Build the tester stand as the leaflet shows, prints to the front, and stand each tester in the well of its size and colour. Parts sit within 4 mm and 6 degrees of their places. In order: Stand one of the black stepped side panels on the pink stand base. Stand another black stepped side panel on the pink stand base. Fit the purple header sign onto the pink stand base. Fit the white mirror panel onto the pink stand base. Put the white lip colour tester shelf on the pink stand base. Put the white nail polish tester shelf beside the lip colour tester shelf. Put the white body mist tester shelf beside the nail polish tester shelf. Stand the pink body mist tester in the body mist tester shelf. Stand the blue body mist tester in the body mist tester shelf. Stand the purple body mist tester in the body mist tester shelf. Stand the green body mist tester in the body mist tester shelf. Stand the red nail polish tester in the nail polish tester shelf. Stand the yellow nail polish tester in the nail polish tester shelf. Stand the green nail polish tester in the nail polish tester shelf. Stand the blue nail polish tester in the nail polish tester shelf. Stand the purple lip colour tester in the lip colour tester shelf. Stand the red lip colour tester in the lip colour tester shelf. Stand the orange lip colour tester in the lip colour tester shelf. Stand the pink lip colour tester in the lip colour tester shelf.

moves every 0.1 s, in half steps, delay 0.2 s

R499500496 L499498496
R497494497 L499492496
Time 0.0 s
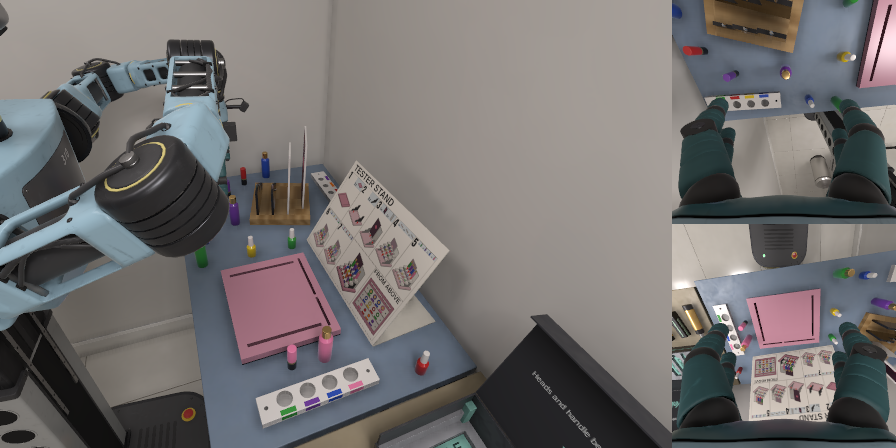C537 R447597398500600500473500596111t519434631i519566631m481566631r481434631e461553323 L424622491500600500527500404112t519566631i519434631m481434631r481566631e349585493

R497480497e501482502 L499480496e502480499
R497460497e501462502 L498462499e500462500
R499444496e501446502 L498444499e500446500
R499436496e499440502 L497436497e502440501
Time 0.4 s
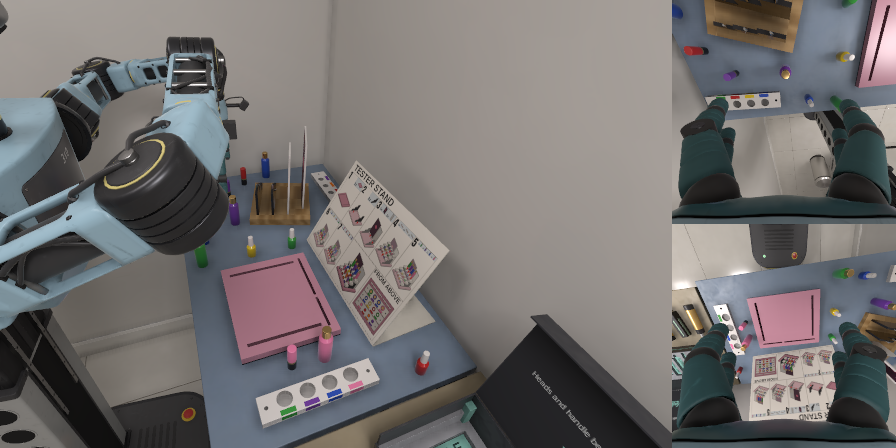C537 R447594398500600500473500596111t519434631i519566631m481566631r481434631e461550324 L424620491500600500527500404112t519566631i519434631m481434631r481566631e349582494

R499436496e499442502 L499434496e502440501
R497444497e501446502 L499442496e502442501
R498460499e501456502 L499458498e500452500
hold
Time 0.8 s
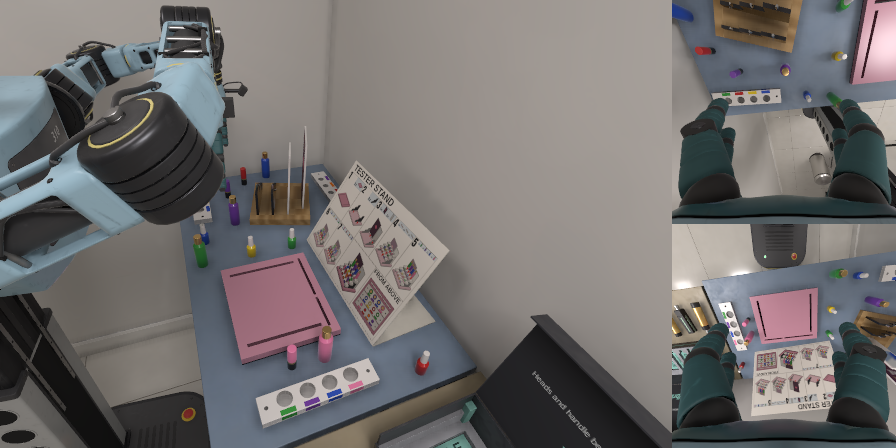C537 R447583398500600500473500596111t519434631i519566631m481566631r481434631e461540324 L424609491500600500527500404112t519566631i519434631m481434631r481566631e350572494

hold
L497496497
R499498496
hold
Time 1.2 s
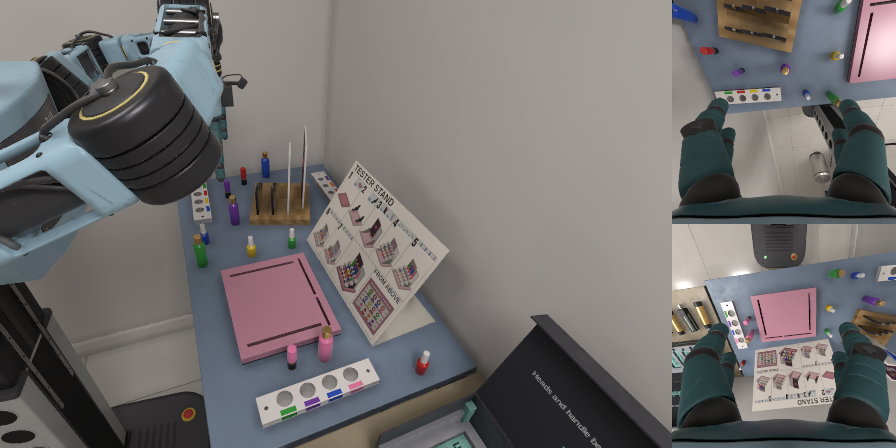C537 R447581398500600500473500596111t519434631i519566631m481566631r481434631e461537324 L424607491500600500527500404112t519566631i519434631m481434631r481566631e349569494

hold
L499498496
L502500491497500497500
L507504481490498494500
L516508467480498489500
L527508447468496482500
L539506430456492474500e493520496
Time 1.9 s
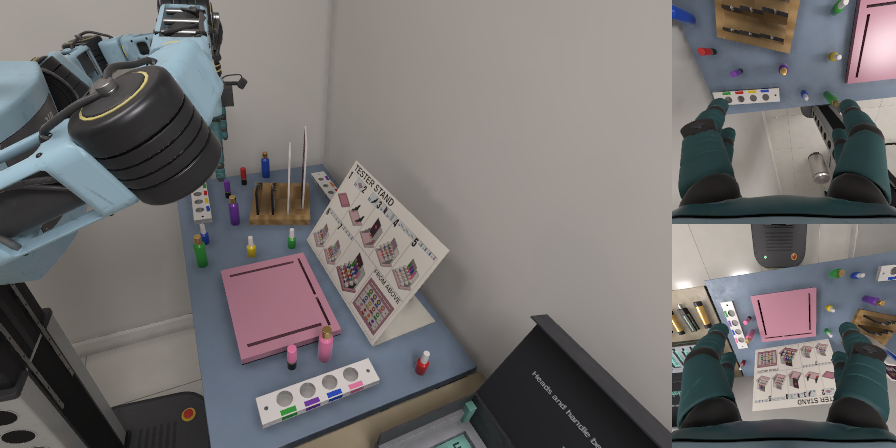C537 R447581398500600500473500596111t519434631i519566631m481566631r481434631e461537324 L425607489502600497528496404112t519566631i519434631m481434631r481566631e349569493

L549500410442488468500e490528494
L561488395428484463500e492538494
L574468381415478461500e494544493
L584442374402472458500e500552492
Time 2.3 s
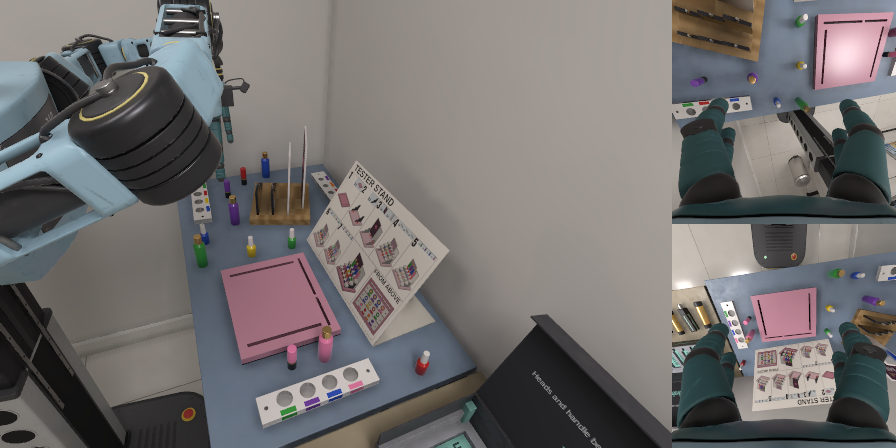C537 R447581398500600500473500596111t519434631i519566631m481566631r481434631e461537324 L431608479514596476529473408112t519566631i519434631m481434631r481566631e348572493

L593412376390466459500e506558490
L600384386376460463500e513566488
L606362408366456470500e524572488
L609350434355452483500e538576486
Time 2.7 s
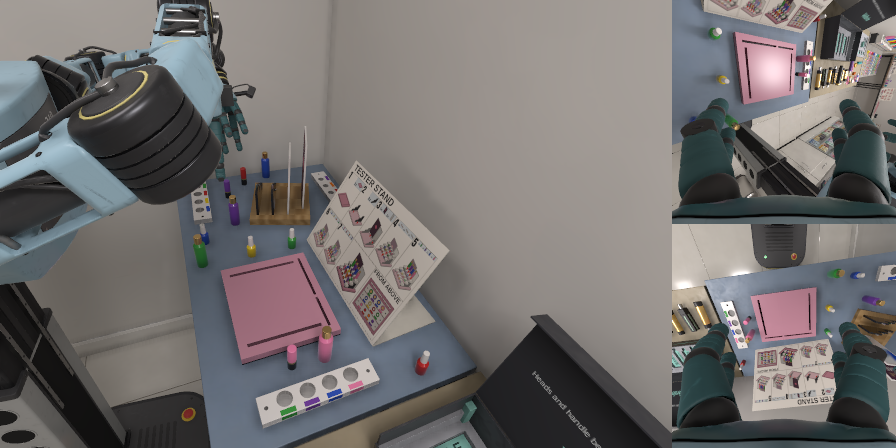C537 R447581398500600500473500596111t519434631i519566631m481566631r481434631e461537324 L445600459539567437529426440112t519566631i519434631m481434631r481566631e348578492

L611352460349454499500e552574486
L617372481345458516500e566572484
L625408489349464538500e583562484
L631458480354472559500e595552483
